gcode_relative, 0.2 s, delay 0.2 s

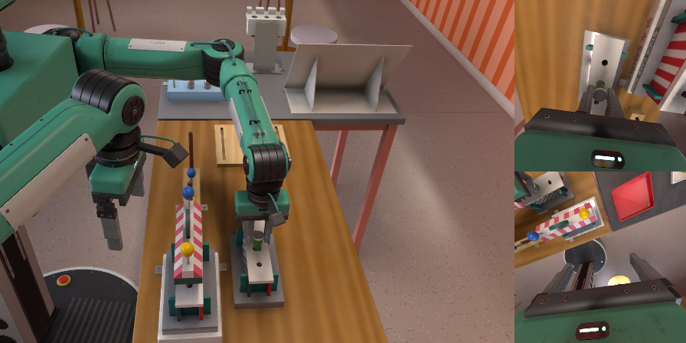R 392 -275 357, 0 0 -100, 0 -100 0, 110. L 603 -78 125, 0 0 -100, -98 -19 0, 26. Base. Camera 604 -783 890, -2 77 -63, 99 8 7

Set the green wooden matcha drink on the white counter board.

T2 G91 G1 X0.1 Y0.2 Z-3.4 A0.0 B0.0 C0.0 S0.0
